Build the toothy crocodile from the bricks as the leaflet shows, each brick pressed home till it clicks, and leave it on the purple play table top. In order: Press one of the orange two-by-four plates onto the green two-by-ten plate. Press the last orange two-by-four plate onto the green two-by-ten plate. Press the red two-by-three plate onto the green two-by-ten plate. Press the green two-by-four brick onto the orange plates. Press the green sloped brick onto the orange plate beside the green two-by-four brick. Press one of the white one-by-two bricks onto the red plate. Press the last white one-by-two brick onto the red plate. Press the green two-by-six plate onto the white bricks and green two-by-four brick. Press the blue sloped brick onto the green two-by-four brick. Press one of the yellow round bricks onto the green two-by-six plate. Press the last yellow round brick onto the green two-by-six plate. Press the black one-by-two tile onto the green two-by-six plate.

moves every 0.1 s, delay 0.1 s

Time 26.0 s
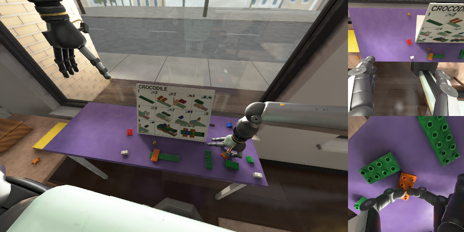C547 R573650321500600501422500563002t500489628i523603629m500509630r477599633e623543279 L423550349500600500598500478126t500576645i523426647m500426647r477426647e403482276

R510501504t500498502m500501501
R507501502
hold
R502501499
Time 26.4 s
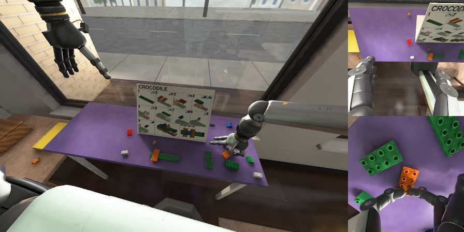C547 R576650322500600501422500563002t500489629i523603629m500509630r477599633e624543278 L423550349500600500598500478126t500576645i523426647m500426647r477426647e403482276

hold
Rt500496501m500503501
R501498499t500494501m500505501
R501495499500501500500m500506502
R501491499500502500500m500503501
R500488499500505500500t500499500m500501500
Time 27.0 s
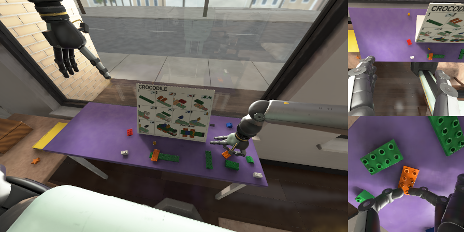C547 R576649322500600500423500563011t500485630i523603629m500514631r477599633e624542277 L423550349500600500598500478126t500576645i523426647m500426647r477426647e403482275

R500489499500514500500t500497499m500503499
R500491499500523500500t500494499m500506499
R500492499499523500500t500490501m500509500
R500492499499518501500t500489501m500511500
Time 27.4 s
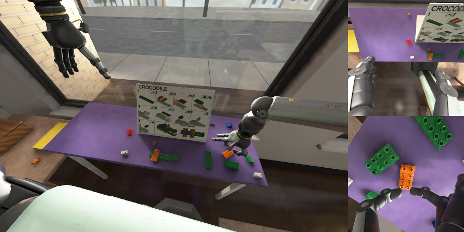C547 R576645322500600500440500580018t500481629i523603629m500517631r477599633e625542276 L423550349500600500598500478126t500576645i523426647m500426647r477426647e403482275

R501496499500510500500e501498499
R501500499t500494500e499498501
R500501499500500500500t500497499
hold
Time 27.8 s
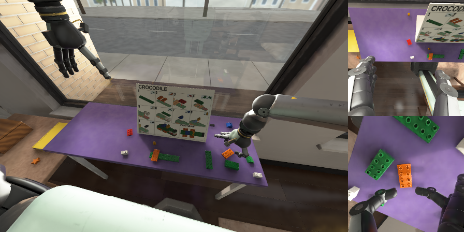C547 R576644322500600500451500587037t500472629i523603629m500527631r477599633e625541276 L423550349500600500598500478126t500576645i523426647m500426647r477426647e403482275

hold
hold
R500509499
R500518499
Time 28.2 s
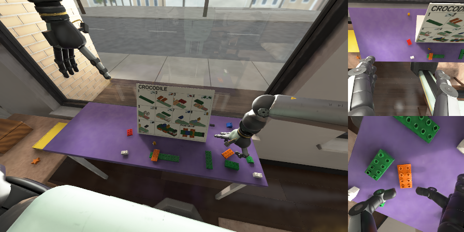C547 R576645322500600500451500587038t500471629i523603629m500527631r477599633e625542276 L423550349500600500598500478126t500576645i523426647m500426647r477426647e403482275

R500520499
R499515500501500500500t500503501m500498500
R499509499t500507501m500494500
Rt500510500m500491500
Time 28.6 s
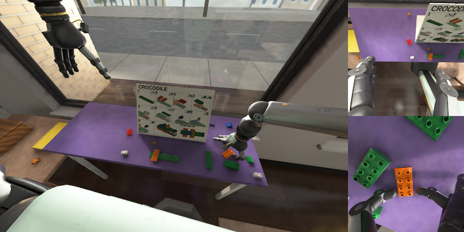C547 R576652322500600500451500587034t500473629i523603629m500525631r477599633e624546278 L423550349500600500598500478126t500576645i523426647m500426647r477426647e403482275

Rt500511500m500489500
Rt500499499i500499501m500498499r500503497
Rt500499498i500496503m500496497r500502499
Ri500494505r500499500
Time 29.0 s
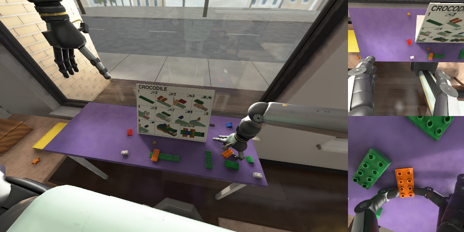C547 R576652322500600500451500587027t500477629i523602630m500521631r477599633e624546278 L423550349500600500598500478126t500576645i523426647m500426647r477426647e403482275

R500498499t500503498i500494505m500494497r500498501
R501494499i500494505m500496499r500495504
R501491499t500504499i500494505r500494504
R500489499i500493505m500495499r500493505
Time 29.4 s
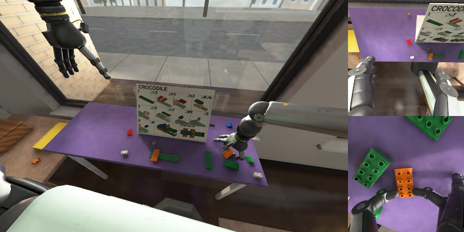C547 R576651322500600500451500587025t500477628i523596635m500520630r477596634e624546277 L423550349500600500598500478126t500576645i523426647m500426647r477426647e403482275

R500487499t500505499m500493498r500493504
R500488499t500505498i500496503m500492497r500493504
R500492499t500506498i500495503r500493504
Ri500495503m500491496r500494503
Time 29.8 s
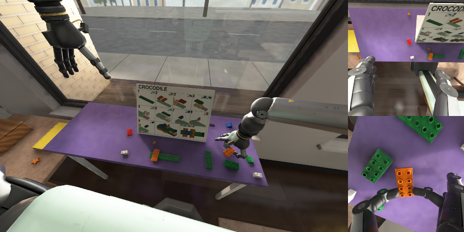C547 R576646322500600500451500587025t500477629i523589640m500520631r477587640e625543276 L423550349500600500598500478126t500576645i523426647m500426647r477426647e403482275

Ri500497502r500495503
Ri500497502r500495503
R500498500
R500489499t500504498i500499501m500493497r500495502e500492499
